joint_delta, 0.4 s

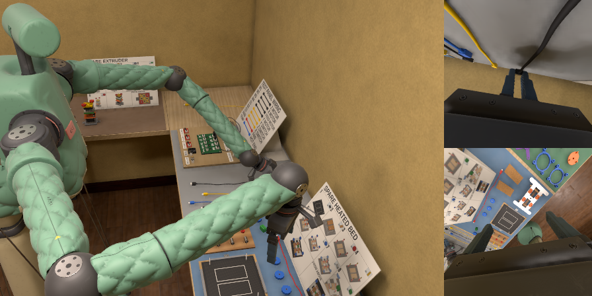R joints 98 75 -90 98 -87 97 -116, 730 -596 432, 0 0 -100, -65 -76 0, 110. L joints 76 28 -114 74 10 -34 -80, 1020 152 28, 81 -11 -58, 13 99 -1, 14. Torso joints 816. Base. Camera 423 -1307 1246, 17 81 -56, 98 -19 2

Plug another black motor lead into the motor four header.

R501501501500501502500500 L589514483617751273503486 T498 B500500500
